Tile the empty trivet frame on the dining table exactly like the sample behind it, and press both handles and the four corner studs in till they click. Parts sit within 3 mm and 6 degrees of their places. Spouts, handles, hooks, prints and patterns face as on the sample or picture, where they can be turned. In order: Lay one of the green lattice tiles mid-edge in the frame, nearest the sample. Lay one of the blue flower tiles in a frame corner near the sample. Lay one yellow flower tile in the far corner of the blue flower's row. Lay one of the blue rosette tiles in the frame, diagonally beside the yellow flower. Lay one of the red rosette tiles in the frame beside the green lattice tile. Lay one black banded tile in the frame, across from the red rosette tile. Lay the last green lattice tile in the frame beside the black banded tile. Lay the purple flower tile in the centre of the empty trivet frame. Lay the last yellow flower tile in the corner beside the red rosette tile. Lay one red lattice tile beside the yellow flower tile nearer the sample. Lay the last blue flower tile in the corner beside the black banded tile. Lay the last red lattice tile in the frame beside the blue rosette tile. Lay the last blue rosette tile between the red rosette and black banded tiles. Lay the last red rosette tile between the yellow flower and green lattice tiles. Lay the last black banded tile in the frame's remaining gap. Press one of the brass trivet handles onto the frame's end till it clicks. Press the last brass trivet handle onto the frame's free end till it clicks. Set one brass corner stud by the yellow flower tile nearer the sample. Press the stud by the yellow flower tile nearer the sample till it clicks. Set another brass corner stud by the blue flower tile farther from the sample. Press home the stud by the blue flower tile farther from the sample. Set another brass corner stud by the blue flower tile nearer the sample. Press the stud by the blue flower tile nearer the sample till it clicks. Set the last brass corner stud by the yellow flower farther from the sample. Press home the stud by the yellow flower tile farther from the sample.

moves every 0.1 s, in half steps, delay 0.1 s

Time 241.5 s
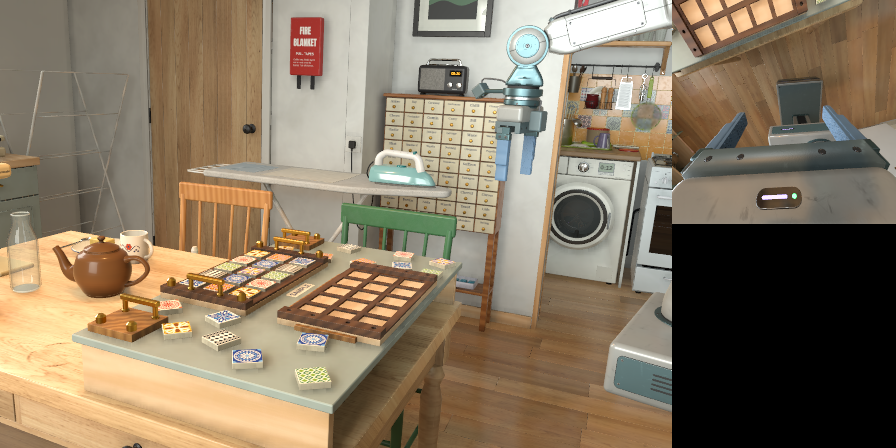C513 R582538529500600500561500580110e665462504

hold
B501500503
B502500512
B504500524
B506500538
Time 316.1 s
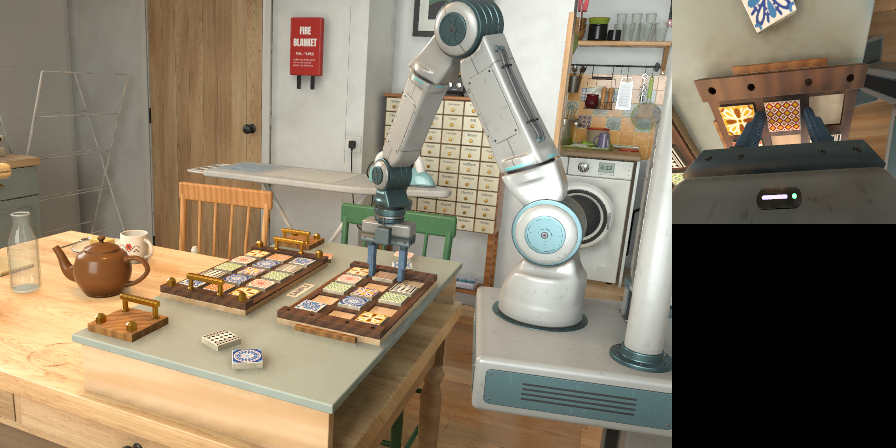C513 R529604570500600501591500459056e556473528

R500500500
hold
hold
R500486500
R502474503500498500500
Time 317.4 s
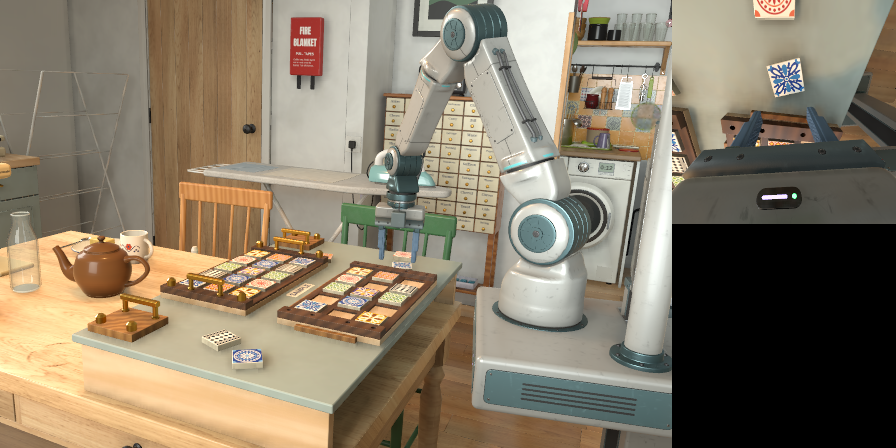C513 R539600595500600500599500484064e560475542

R513510535500486500500
R507508520502492499500
R503504508502496499500
hold
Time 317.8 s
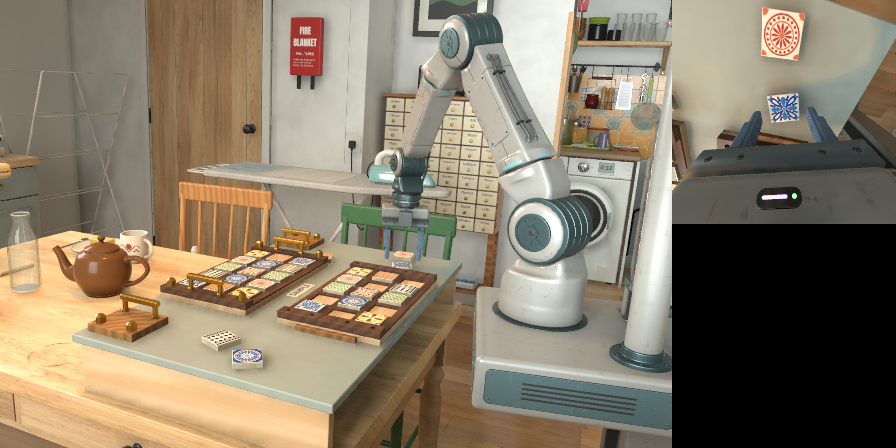C513 R541602601500600500600500493064e560477546

hold
hold
hold
R500514500
R500526500
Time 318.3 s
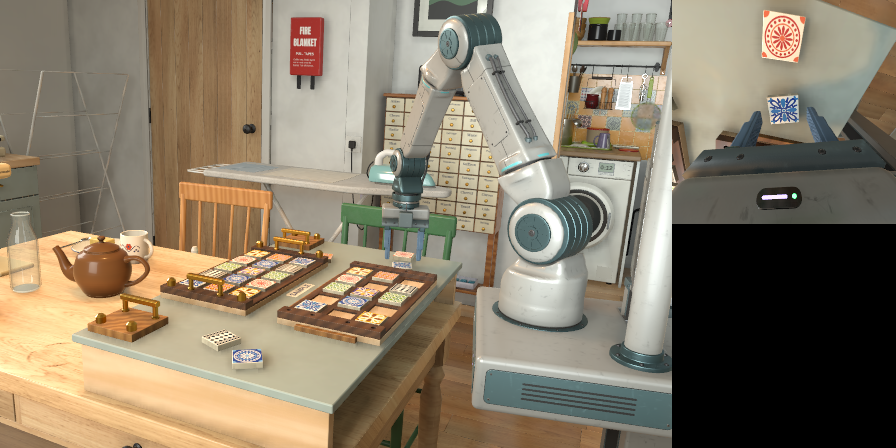C513 R541602602500600501600500493064e560478546

R500528500
R500518500
R500510500
hold
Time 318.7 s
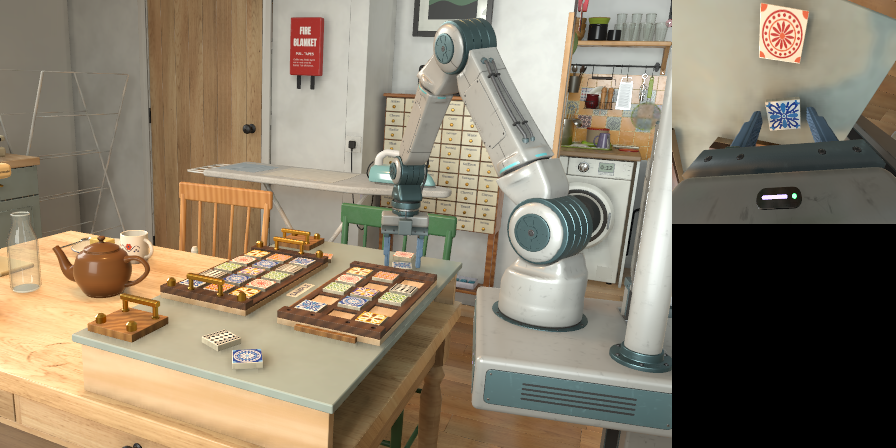C513 R541607601500600500600500493064e558480549

R500500500
R502498499500500500474
hold
R500500500
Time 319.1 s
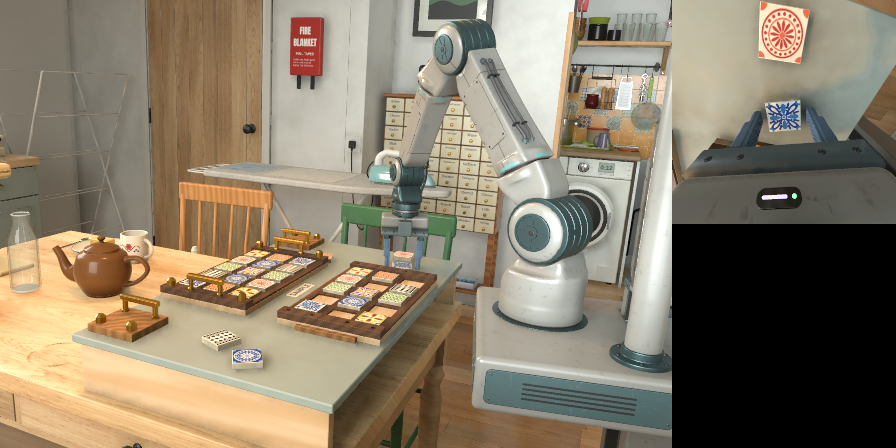C513 R541607601500600500600500493047e559480549

hold
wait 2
R500486500
R499472496
R501464474500508500500
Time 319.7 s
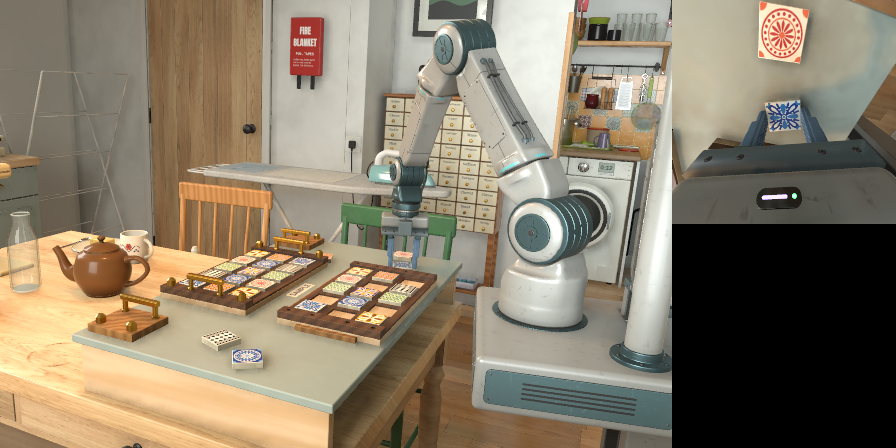C513 R541605602500600501600500493047e559478547

R502464446500516500500
R503470420500522500500
R506478404500524500500
R506492394498524501500
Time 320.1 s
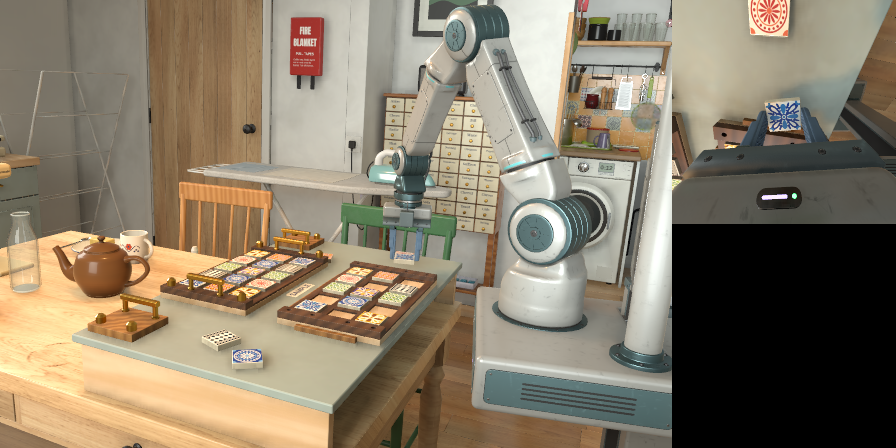C513 R542599589500600501598500481047e564471534

R504500395498522501500
R505502409499522498500
R503500430499520498500
R501504457500514500500
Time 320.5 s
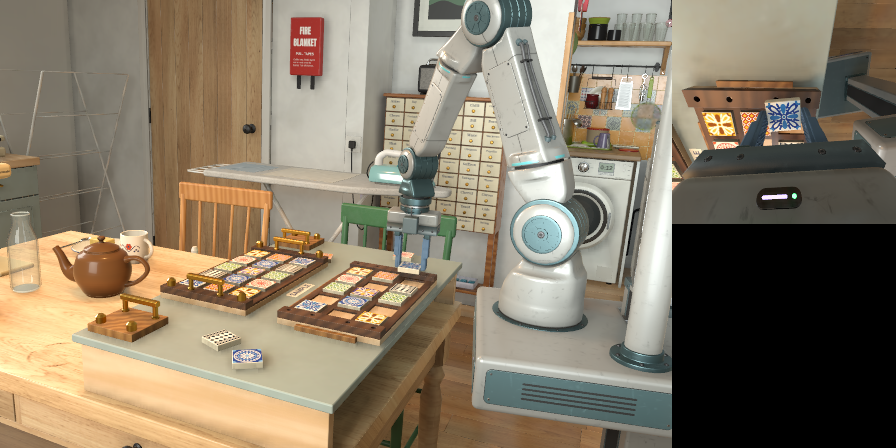C513 R543598568500600501594500465047e568467524

R502508479500508500500
hold
R500502497498502501500
hold
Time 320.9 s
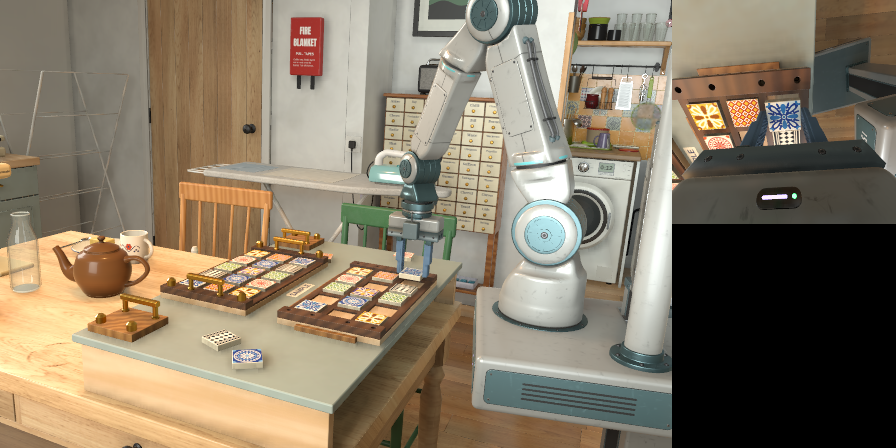C513 R543599564500600501592500460047e568467523

R500500500500500500500
hold
hold
hold
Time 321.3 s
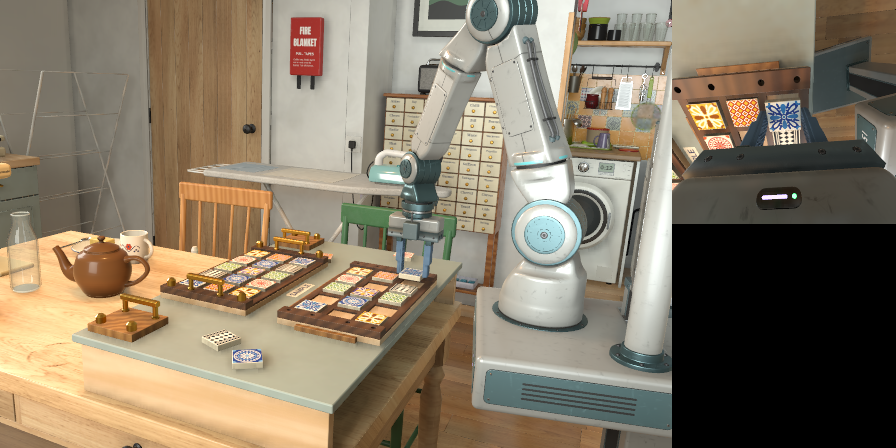C513 R543599564500600500592500460047e568467523

R501510502
R501522502500500500507
R498524501
R498518501
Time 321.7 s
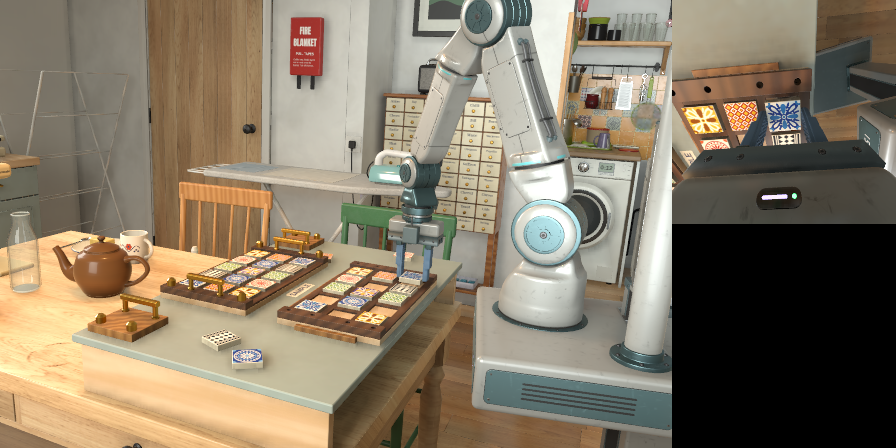C513 R543603564500600500592500460047e565468526

R500510500
R500504500500500500510
R500502500500500500504
hold
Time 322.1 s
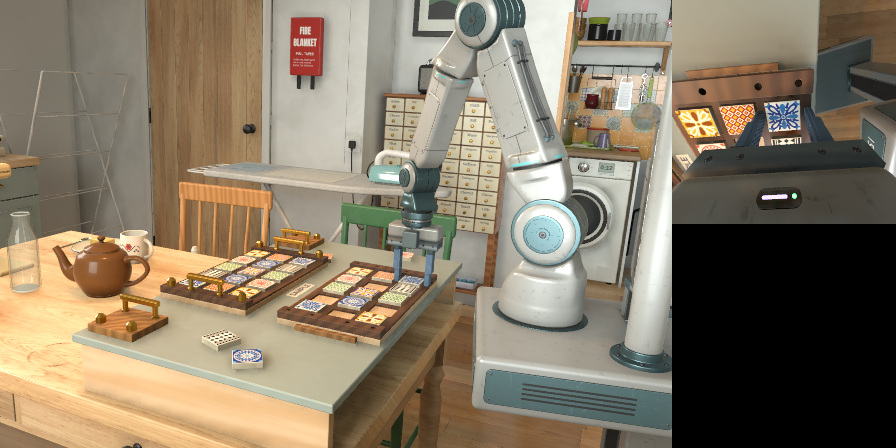C513 R543604564500600500592500460051e564469527

hold
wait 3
R500486500
R497474502
R482472519500496500500
